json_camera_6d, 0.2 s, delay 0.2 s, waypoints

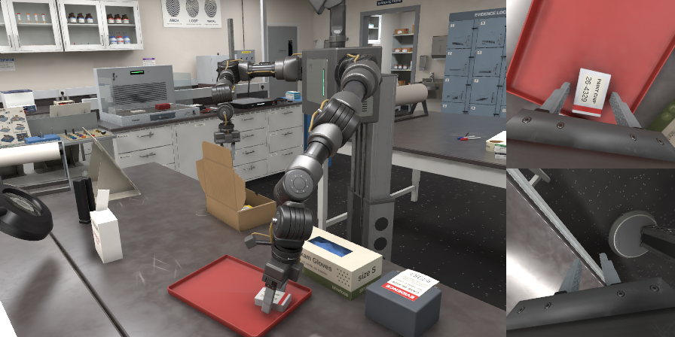R -113 -49 1804, 4 96 28, 97 -11 24, 34. L 51 308 949, -18 91 38, 45 -27 85, 74. Base. Camera 582, -4 -96 -28
{"right": {"position": [-0.113, -0.049, 1.804], "rotation": [-0.257, -0.260, 0.931, 0.966, -0.107, 0.236], "gripper": 0.034}, "left": {"position": [0.051, 0.308, 0.949], "rotation": [-0.874, -0.322, 0.364, 0.453, -0.269, 0.850], "gripper": 0.074}, "base": [0.000, 0.000, 0.000]}

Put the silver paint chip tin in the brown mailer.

{"right": {"position": [-0.113, -0.049, 1.805], "rotation": [-0.261, -0.260, 0.930, 0.965, -0.107, 0.241], "gripper": 0.034}, "left": {"position": [0.050, 0.308, 0.948], "rotation": [-0.877, -0.319, 0.360, 0.448, -0.269, 0.853], "gripper": 0.042}, "base": [0.000, 0.000, 0.000]}
